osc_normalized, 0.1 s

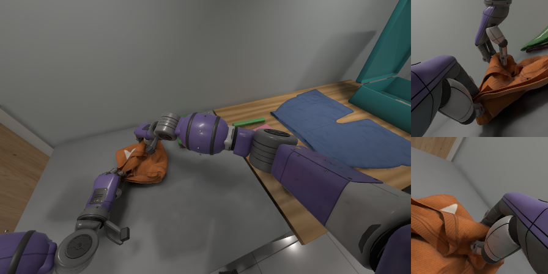R 582 152 837, 16 18 -97, 64 73 24, 4, tips 17 41 122, 20 61 126, 4 59 125, -13 55 122. L 453 229 820, 66 3 -75, -75 11 -65, 0, tips 12 -44 122, 18 -57 126, 3 -57 126, -13 -50 122. Base. Head -11 47. Camera 174 -16 1283, 67 -14 -73, -20 -98 0

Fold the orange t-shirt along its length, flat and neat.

[-0.002, 0.000, 0.022, -0.022, 0.027, -0.005, 1.00, 0.000, 0.000, 0.000, 0.000, 0.000, 0.000, 0.000, 0.000, 0.000, 0.000, 0.000, 0.000, 0.000, 0.000, 0.000, 0.000, 0.000, 0.000, 1.00, 0.000, 0.000, 0.000, 0.000, 0.000, 0.000, 0.000, 0.000, 0.000, 0.000, 0.000, 0.000, 0.000, 0.000, 0.000, 0.000, 0.000]
